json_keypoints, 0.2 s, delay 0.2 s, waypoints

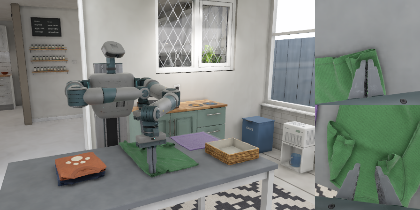R 467 141 70, -2 12 -99, 31 -94 -12, 34. L 784 67 17, 4 1 -100, 13 -99 0, 3. Base. Camera 1800 -228 517, -94 30 -19, 31 95 -1
{"right": {"points": [468.6, 126.1, 188.9, 458.0, 166.2, 73.1, 475.0, 114.9, 66.6]}, "left": {"points": [779.8, 66.5, 137.3, 785.9, 55.8, 17.3, 782.9, 78.6, 17.4]}, "base": [0.0, 0.0, 0.000]}

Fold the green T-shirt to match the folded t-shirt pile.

{"right": {"points": [468.6, 126.6, 188.8, 458.1, 166.6, 73.0, 475.1, 115.4, 66.5]}, "left": {"points": [780.0, 55.3, 136.4, 787.1, 41.4, 16.7, 783.6, 67.7, 16.4]}}
